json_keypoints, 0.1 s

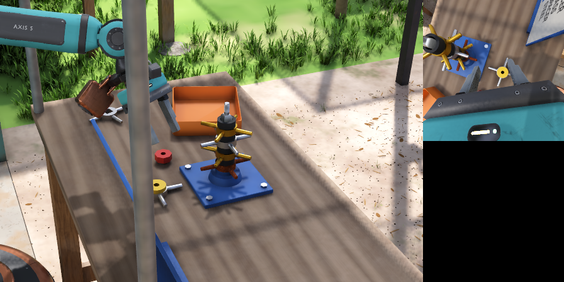R 538 -272 161, 26 -48 -84, -88 -48 0, 60. Camera 103 -1528 951, 34 78 -52, 92 -40 1
{"arm": {"points": [506.4, -213.9, 260.8, 572.7, -252.9, 160.4, 502.9, -291.0, 160.6]}}

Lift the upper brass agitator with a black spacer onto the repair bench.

{"arm": {"points": [563.3, -212.6, 318.1, 623.0, -262.7, 218.0, 544.7, -288.8, 218.3]}}
